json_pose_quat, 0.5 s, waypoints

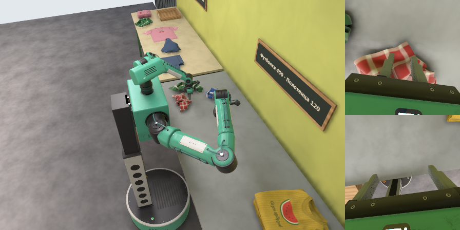R 446 -221 1249, 8 0 -100, 0 -100 0, 110. L 463 538 864, 1 1 -100, -8 -100 -1, 36. Base. Camera -23 -1190 2297, 13 73 -68, 97 -23 -6
{"right": {"position": [0.446, -0.221, 1.249], "rotation": [0.001, 0.999, 0.001, 0.040], "gripper": 0.110}, "left": {"position": [0.463, 0.538, 0.864], "rotation": [0.003, -0.999, 0.041, -0.005], "gripper": 0.036}, "base": [0.000, 0.000, 0.000]}

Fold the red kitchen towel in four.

{"right": {"rotation": [0.000, 0.999, 0.001, 0.040]}, "left": {"position": [0.465, 0.538, 0.822], "rotation": [0.003, -1.000, 0.006, -0.004]}}
